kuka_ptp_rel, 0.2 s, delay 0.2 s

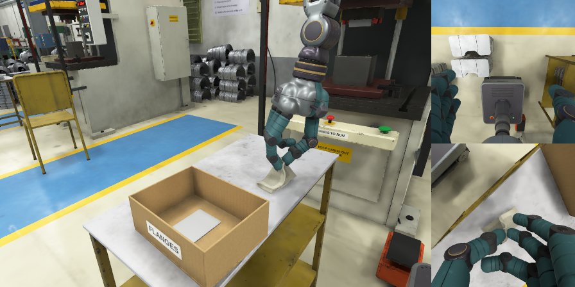R joints 97 37 16 131 8 -16 -55, 143 -654 814, 16 -14 -98, 74 -64 21, 0, tips 0 -9 228, 37 33 235, 0 20 237, -37 -29 185. L joints -38 51 -28 101 4 38 104, 653 -5 1031, 0 0 -100, 0 -100 0, 202, tips 0 120 232, 37 -117 234, 0 -117 234, -37 -117 234. Torso joints 222. Camera 814 -345 1169, -70 -60 -39, -64 77 -4

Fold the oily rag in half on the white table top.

R: PTP_REL {A1 3.39, A2 3.23, A3 1.61, A4 0.77, A5 -1.75, A6 -5.31, A7 2.38}
R: GRIP(0.0)
